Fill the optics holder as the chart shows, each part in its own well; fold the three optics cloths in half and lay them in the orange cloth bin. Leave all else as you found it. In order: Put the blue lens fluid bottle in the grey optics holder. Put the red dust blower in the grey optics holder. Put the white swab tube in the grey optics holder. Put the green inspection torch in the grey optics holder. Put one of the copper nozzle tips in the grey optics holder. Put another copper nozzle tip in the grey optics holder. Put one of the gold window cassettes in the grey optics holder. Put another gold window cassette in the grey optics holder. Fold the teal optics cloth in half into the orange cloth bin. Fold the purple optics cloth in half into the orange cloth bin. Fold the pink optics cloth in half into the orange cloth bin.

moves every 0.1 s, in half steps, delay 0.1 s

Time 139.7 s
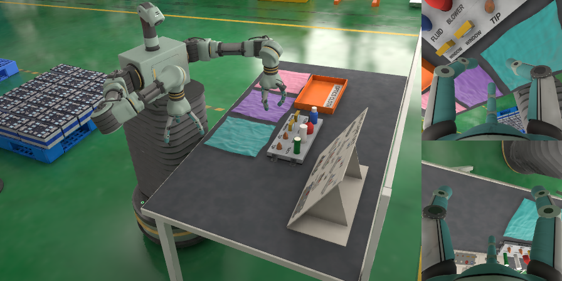C536 R454705558500600500569500573142t500418647i571541647m429541647e395666528 L547709603500600500445500417058t500537647i532482647m468481647e546671671

L480500450500512500500 B499499520
L478498452500512500500 B499499519
L480496452500510500500 B499499519
L480496454500510500500 B498499518
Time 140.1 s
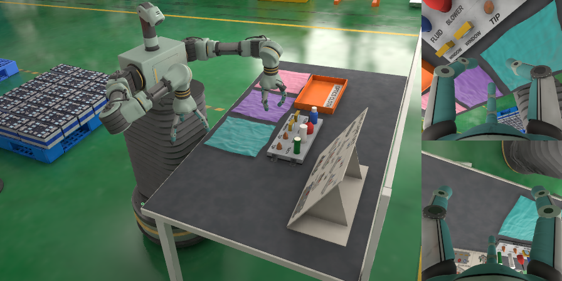C536 R459705561500600500565500576142t500418647i571541647m429541647e400666527 L547709603500600500444500417058t500537647i532482647m468481647e543671670

L480496456498510498500 B498499517
L480496458498510498500 B498499517
L482498460498510500500 B499499516
L484498460500508500500 B499499516
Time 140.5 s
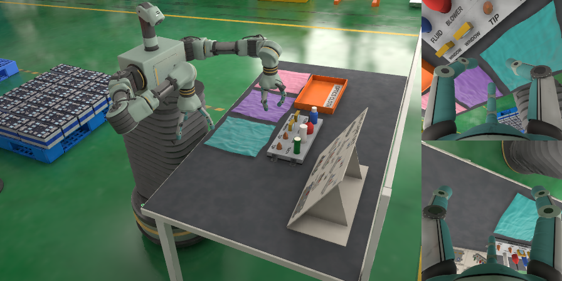C536 R464705564500600500560500580142t500418647i571541647m429541647e408666527 L546709603500600500444500417058t500537647i532482647m468481647e539669670

L484498462500508500500 B499499515
L484498464500508500500 B499499514
L484496468500508500500 B499499513
L484498468500508500500 B499499513
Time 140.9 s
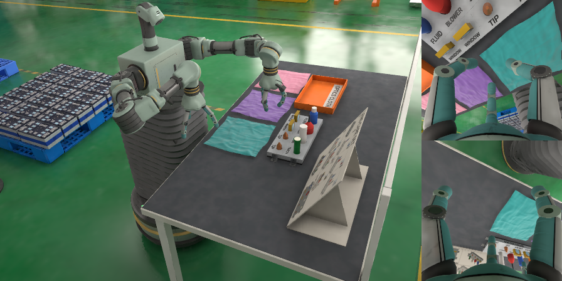C536 R468705566500600500557500582142t500418647i571541647m429541647e414666526 L546709602500600500444500417058t500537647i532482647m468481647e535668669

L486498470500506500500 B499500513
L486498472498506500500 B499500512
L490498474498506500500 B499499511
L490496476498506500500 B499499510
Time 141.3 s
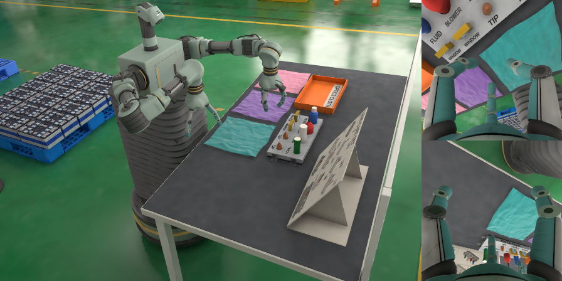C536 R471705568500600500554500584142t500418647i571541647m429541647e418666527 L546709602500600500444500417058t500537647i532482647m468481647e533668669

L488496476500506500500 B499500509
L490496480 B499500508
L490498484500504500500 B500499507
L492498486500504500500 B500499507
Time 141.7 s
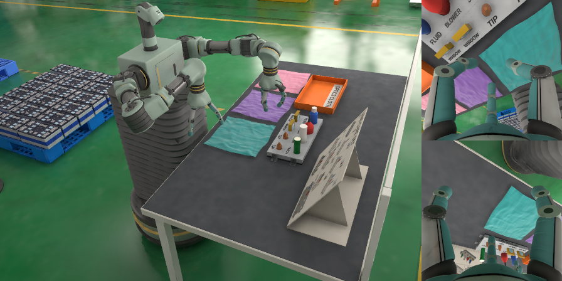C536 R473705570500600500552500586142t500418647i571541647m429541647e421666527 L546709601500600500444500417058t500537647i532482647m468481647e530667668

L492498484 B499500506
L492498488500504498500 B499500505
L492496492e492508480 B500500504
L494498494 B500500504
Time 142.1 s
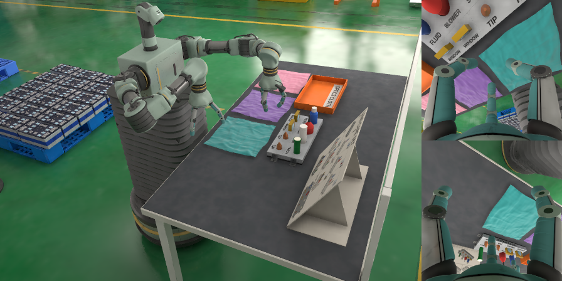C536 R474705571500600500550500586142t500418647i571541647m429541647e423666527 L546709601500600500443500418058t500537647i532482647m468481647e529666668

L496500494500502500500 B500500503
B500500502
L496496498
hold
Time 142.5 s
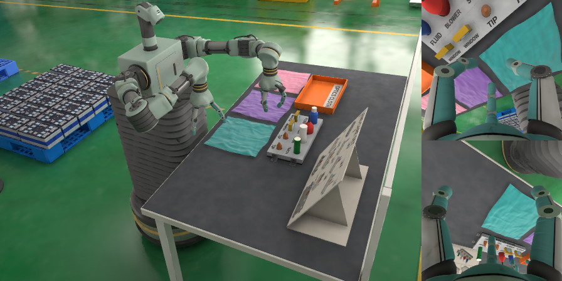C536 R475705571500600500550500587142t500418647i571541647m429541647e424666527 L546709601500600500443500418058t500537647i532482647m468481647e529667667

hold
hold
R504502504t500502500i499499500m501499500 L496500506500496500500
R508506504t500510500i492495500m508495500 L492504512500490500500
R514512504498500500500t500512500i490494500m510494500 L488508518500482498500e508504516
